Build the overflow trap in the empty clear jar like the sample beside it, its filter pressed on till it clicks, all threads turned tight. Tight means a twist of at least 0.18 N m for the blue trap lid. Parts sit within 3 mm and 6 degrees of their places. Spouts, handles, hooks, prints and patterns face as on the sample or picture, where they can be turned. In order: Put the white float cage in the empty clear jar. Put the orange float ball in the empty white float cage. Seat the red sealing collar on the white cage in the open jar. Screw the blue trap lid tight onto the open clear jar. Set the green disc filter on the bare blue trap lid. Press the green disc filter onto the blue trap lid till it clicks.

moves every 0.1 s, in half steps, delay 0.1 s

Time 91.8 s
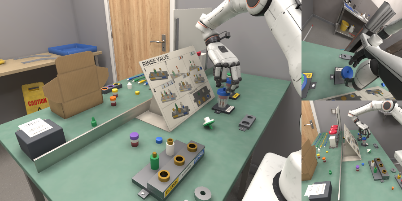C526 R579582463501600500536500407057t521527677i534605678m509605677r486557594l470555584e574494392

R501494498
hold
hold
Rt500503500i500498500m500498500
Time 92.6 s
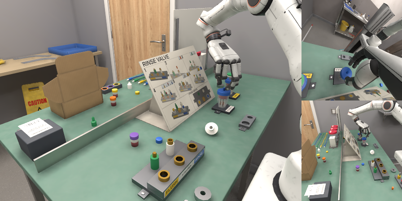C526 R579580463500600500536500407046t521533677i534600678m509600677r486557594l470555584e575494392

Rt500504500i500496500m500496500
Rt500502500i500496500m500496500r500500501l500500501
Rt500504500i500496500m500496500
Ri500499500m500499500r500500499l501500499
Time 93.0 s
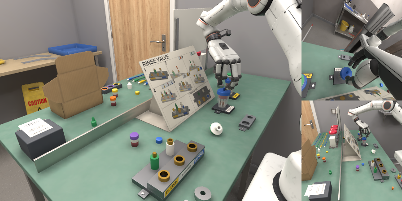C526 R579580463500600500536500407041t521536676i534597678m509598677r486557594l470555585e575494392

Rt501512498i499495499m500495499r500501497l501501497
Rt500499500i500501500m500501500r500501500l501500500
Rt500507498i500496499m500496499r500500499l500500499
Rt499495501i501501501m500500501r500500502l500500501
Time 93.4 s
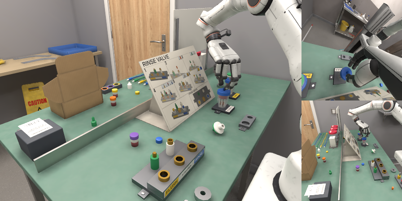C526 R579580463500600500536500407029t522544675i533594677m509594677r486557592l470556583e575494392

Rt500504500i500499500m500498500r500500499
Rt501512497i499495499m500495498r500501496l500501497
Rt500497500i500500501m500501500r500500501l500500501
Rt499493501i500501501m500502501
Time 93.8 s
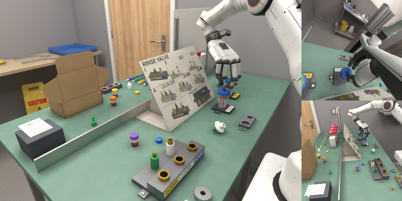C526 R579580463500600500536500407026t522546675i533593677m509592677r486558592l470556584e575494392

Rr500500503l500500502
R499496497r500500501l501500500
R499490497
R499488497
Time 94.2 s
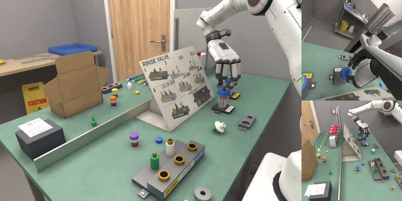C526 R579580463500600500536500407034t521539676i533594678m509594678r486557594l470556585e575494392

hold
hold
hold
R502498496
hold
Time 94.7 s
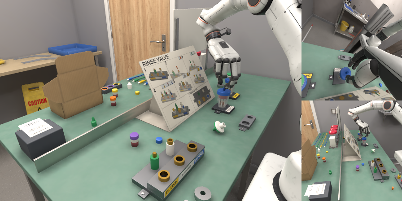C526 R579578463500600500536500407034t521539676i533594678m509594678r486557594l470556584e575494392

hold
hold
R499486497
R499474497
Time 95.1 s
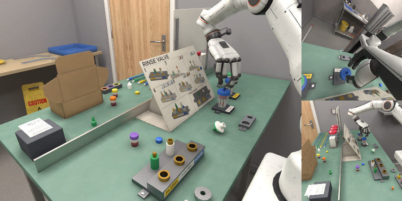C526 R579578463500600500536500407034t521539676i533594678m509594678r486557594l470556584e575493392

R501470498
R501476498
R501496498
R499518497
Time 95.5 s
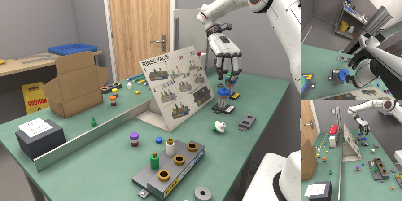C526 R579573463500600500536500407034t521539676i533594678m509594678r486557594l470556584e575493391

R500528496
R500526496
R501514498
R501502498
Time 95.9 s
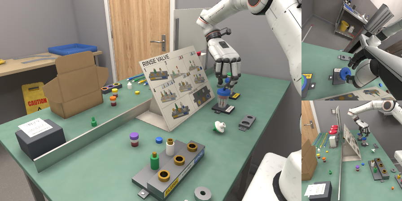C526 R579579463500600500536500407034t521539676i533594678m509594678r486557594l470556584e575494392

hold
hold
Rt501494500i500506499m500506500
Rt501491500i500509499m500509500
Ri500508500
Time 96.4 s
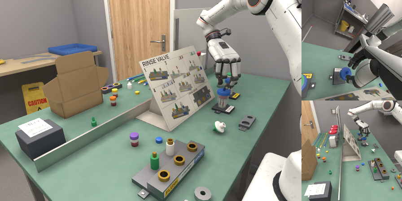C526 R579579463500600500536500407036t521538676i533595678m509595678r486557594l470556584e575494392

hold
hold
hold
R501494498
R501484498
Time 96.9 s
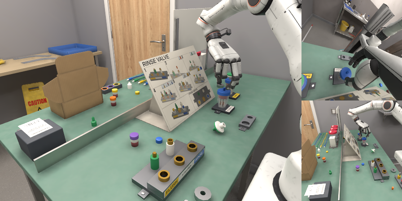C526 R579579463500600500536500407052t522530676i533603678m509603678r486557594l470556584e575494392

R501480498
R501480498
R501486498
R501492498
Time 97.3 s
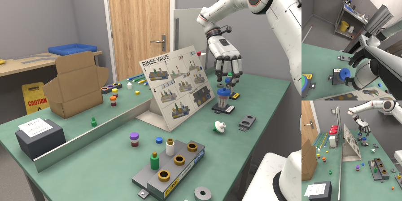C526 R579575463500600500536500407052t522530676i533603678m509603678r486557594l470556584e575493392

hold
R499498497
hold
Rt500506500i500494500m500495500
Rt500511500i500489500m500489500
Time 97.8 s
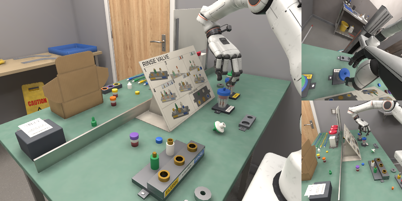C526 R579575464500600500536500407051t522530676i533603678m509603678r486557594l470556584e575493392

Rt500512500i500488500m500488500
Rt500510500i500488500m500488500
Rt500509500i500495500m500494500
Rt499507500i500494500m500495500
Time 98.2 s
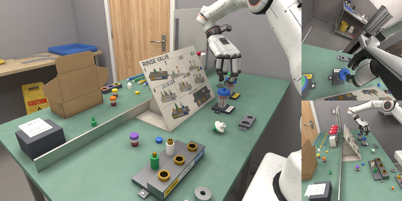C526 R579575464500600500536500407024t522543676i533588678m509589678r486557594l470556584e575493392

Rt499502500m500496500
Rt500499500i500499500m500499500
Rt501510497i499494498m500494498r500500498l500500499
Rt500501500i500499500m500499500r499500500l500499500
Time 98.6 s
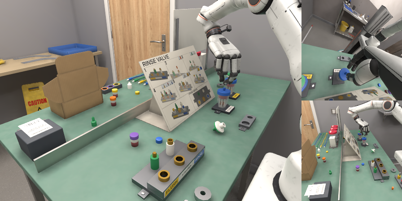C526 R579575464500600500536500407017t521547676i533585678m509585678r486557594l470556584e575493392

Rt501507498i500495498m500496498r500500499l500500499
Rt502517494i499491497m499491496r500501496l500501497
R501502498t500499500i501500500m500499500r500500501l500500501
R501512498t500506498i499497499m500497499r500500499l500500499
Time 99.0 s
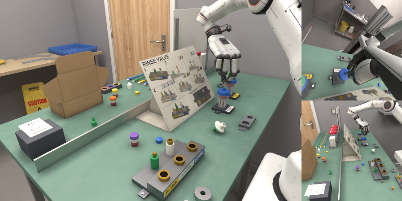C526 R579575464500600500536500407000t523561672i533577676m508577675r486558591l470556582e575493392

R500518496t499488504i501506502m501507503r500500503l500500502
R500518496t499492503r500500501
R499518497
R501518498
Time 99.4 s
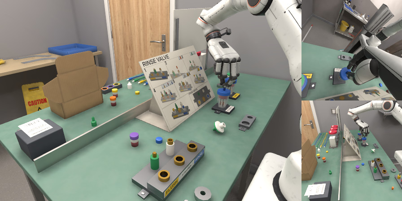C526 R579579464500600500536500407011t521551676i534582678m509583677r486557593l469556584e575494392

R501512498l501499500
hold
hold
hold
R500486496
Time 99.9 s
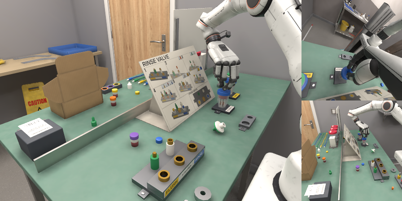C526 R579581464500600500536500407013t521549677i534583678m509583677r486557594l470555584e575495393

R500472496
R501466498
R501472498
R501484498
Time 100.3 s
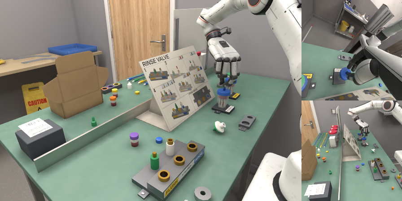C526 R579577464500600500536500407013t521549677i534583678m509583677r486557594l470555584e575493392

R499494497
hold
hold
Rt500497500i500504500m500503500
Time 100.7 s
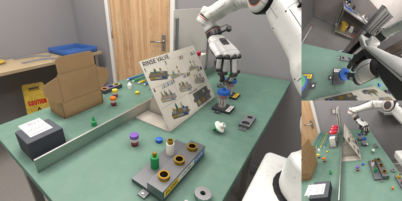C526 R579575464500600500536500407013t521549677i534583678m509583677r486557594l470555584e575493392

Rt500492500i500509500m500509500
Rt500486500i500514500m500514500
Rt500483500i500517500m500517500
Rt500486500i500514500m500514500
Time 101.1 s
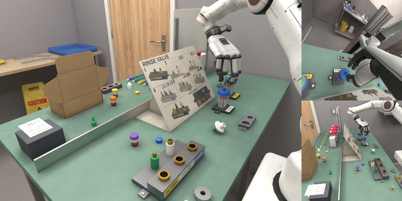C526 R579575464500600500536500407034t521539677i534594678m509594677r486557594l470555584e575493392

hold
hold
hold
hold
R502508496
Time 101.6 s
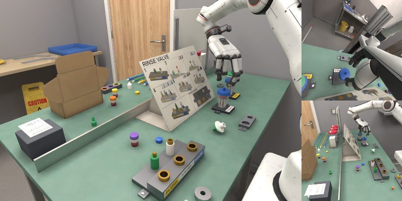C526 R579575464500600500536500407056t521528677i534605678m509606677r486557594l470555584e575493392

R500518496
R500522496
R500516496
R500508496
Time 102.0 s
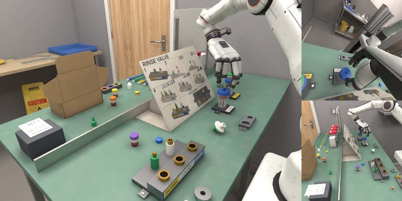C526 R579578463500600500536500407056t521528677i534605678m509606677r486557594l470555584e575494392

R501500498
hold
hold
Rt500504500i500498500m500498500
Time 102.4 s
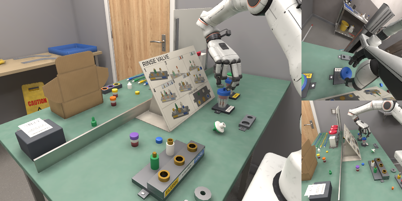C526 R579580463500600500536500407056t521528677i534605678m509606677r486557594l470555584e575494392

Rt500506500i500492500m500492500
Ri500489500m500489500
Rt500504500i500496500m500496500
Rt500504500i500496500m500496500
hold
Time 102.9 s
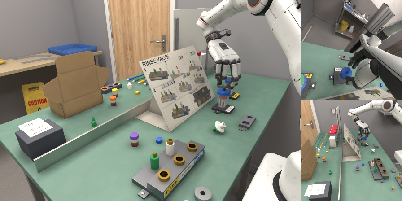C526 R579580463500600500536500407041t521534677i534596678m509596678r486557594l470555584e575494392

Rt500504500
Rt500505499i499498500m500498500r500500499
Rt500501500i500499500m500499500r500500501
Rt500505499i500497500m500498500r500500499
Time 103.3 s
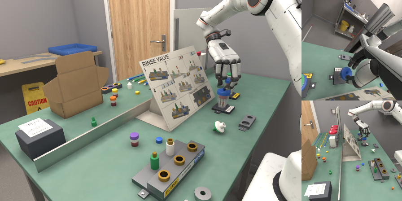C526 R579580463500600500536500407035t521538676i534594678m509595678r486557594l470555584e575494392

Rt501513497i499493498m499494498r500501496l500501497
Rt500499500i500501500m500501500r499500500l500500501
Rm500502501r500500501l500500501
Rr500500503
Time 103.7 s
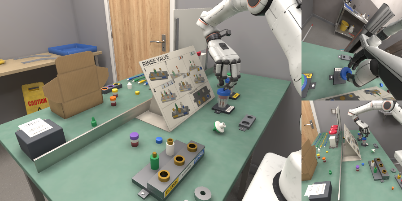C526 R579580463500600500536500407022t522547675i533589677m509590676r486557591l470556583e575494392

Rt500497501
hold
R499494497
R499492497
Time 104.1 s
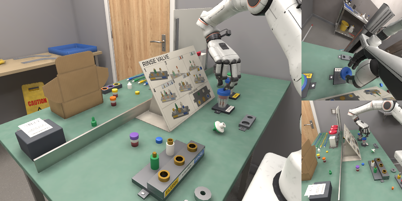C526 R579580463500600500536500407034t521539677i534594678m509594678r486557594l470555585e575494392

hold
hold
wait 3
R502484496
R502470496
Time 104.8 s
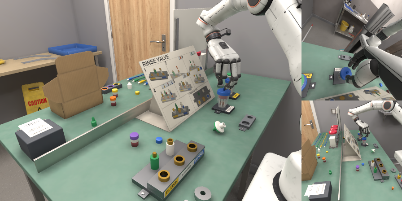C526 R579579463500600500536500407034t521539677i534594678m509594678r486557594l470555585e575494392

R499466497
R499474497
R501496498
R501518498
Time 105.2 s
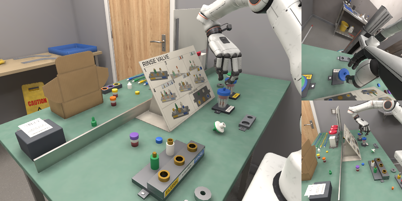C526 R579573463500600500536500407034t521539677i534594678m509594678r486557594l470555585e575492391

R499528497
R500526496
R500514496
hold
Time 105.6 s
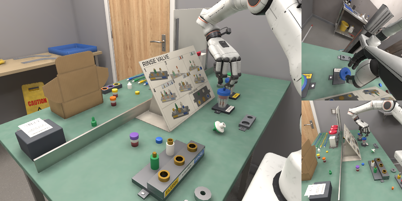C526 R579578463500600500536500407034t521539677i534594678m509594678r486557594l470555585e575494392

hold
hold
R501498498t500497500i500503500m500503500
Rt500492500i500508500m500508500
Rt500491500i500508500m500509500
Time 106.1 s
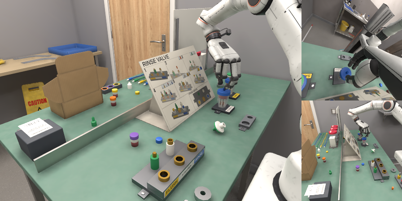C526 R579579463500600500536500407035t521538677i534595678m509595678r486557594l470555585e575494392

Rt500494500i500506500m500506500
hold
hold
hold
R501490498
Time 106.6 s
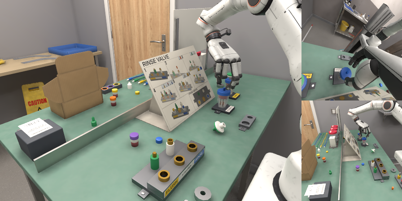C526 R579579463500600500536500407052t521530677i534603678m509603678r486557594l470555585e575494392

R501480498
R501478498
R501482498
R500488500
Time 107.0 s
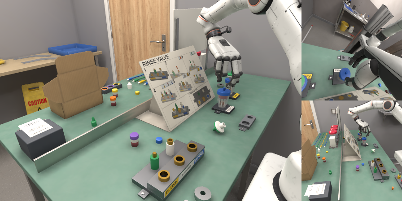C526 R579576463500600500536500407052t521530677i534603678m509603678r486557594l470555585e575493392

hold
hold
hold
hold
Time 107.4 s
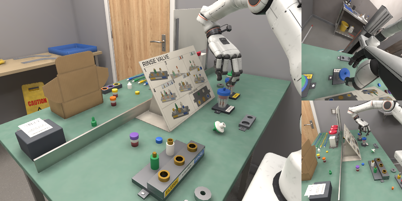C526 R579575464500600500536500407052t521530677i534603678m509603678r486557594l470555585e575493392

R500498496t500507500i500495500m500494500
Rt500513500i500489500m500488500
Rt500513500i500489500m500487500
Rt500511500i500488500m500487500
Rt500505500i500490500m500494500
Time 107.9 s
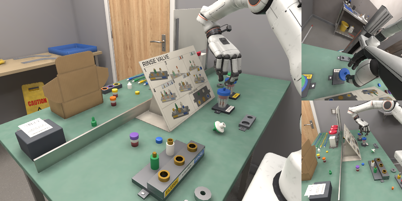C526 R579575464500600500536500407028t521542677i534592678m509591678r486557594l470555585e575493392

Rt500503500i500495500m500494500
Rt500504500i500496500
Rt501512496i499495498m500493497r500500498l501500499
Rt500502500i500498500m500499500r500499500l501500500
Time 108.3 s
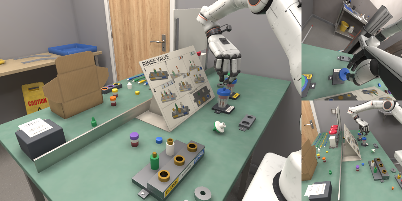C526 R579575464500600500536500407015t521548677i534585678m509584678r486557594l470555585e575493392

Rt500499500m500501500r500499500
R501502498r500500501
R501510498
R501516498
